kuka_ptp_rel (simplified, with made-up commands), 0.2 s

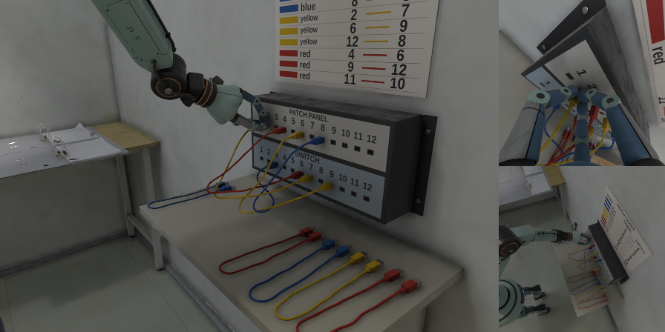R joints -22 33 103 57 -34 21, 666 157 219, 86 -13 -49, 12 -89 45, 5, tips 0 -15 146, 0 0 143, -13 8 145. Torso joints 284. Base. Camera 126 -531 414, 55 76 -34, 80 -59 -3

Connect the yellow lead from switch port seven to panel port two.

PTP_REL {A1 -1.16, A2 -0.71, A3 5.00, A4 -5.94, A5 -5.29, A6 7.58}
GRIP(10.0)
SET_thumb({thumb_x 0.0, thumb_y -3.8, thumb_z 0.2})
SET_index({index_x 3.6, index_y 2.9, index_z 0.5})
SET_middle({middle_x -3.3, middle_y 2.6, middle_z 0.5})
